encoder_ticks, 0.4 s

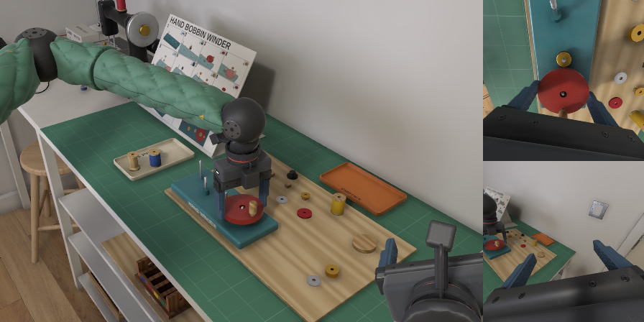R joints 13 56 20 138 -114 60 -10, 626 -396 300, 89 42 -17, 45 -79 43, 110. L joints 99 34 -98 109 -84 84 146, 714 41 60, 0 0 -100, 95 -32 0, 88. Torso joints 498. Camera 129 -547 716, 59 60 -54, 71 -70 1
2201,2682,2279,3620,753,2730,1936,110,3177,2432,929,3286,1091,3007,3706,88,498

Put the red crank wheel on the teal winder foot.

2201,2682,2279,3620,753,2730,1936,110,3173,2431,927,3287,1087,3004,3708,78,498
